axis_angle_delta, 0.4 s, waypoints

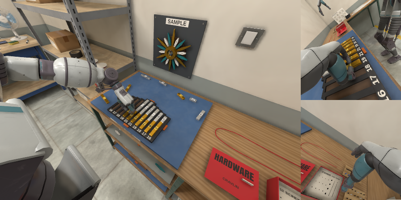R 556 -414 319, 0 0 -100, 100 0 0, 119, tips 21 -14 152, 30 130 154, 6 130 155. L 458 464 37, 1 -13 -99, -4 99 -13, 5, tips 25 -40 133, 27 -75 136, 9 -56 79. Base. Head 39 44. Camera 168 51 618, 56 45 -70, 63 -78 0

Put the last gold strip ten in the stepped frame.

right position: 0.0 0.0 0.0
left position: 0.0 0.0 -0.2; gripper: 0.3; thumb: 0.1 0.0 0.0; index: 0.0 0.1 0.0; middle: 0.0 0.0 0.0
base: 0.0 0.0 0.0
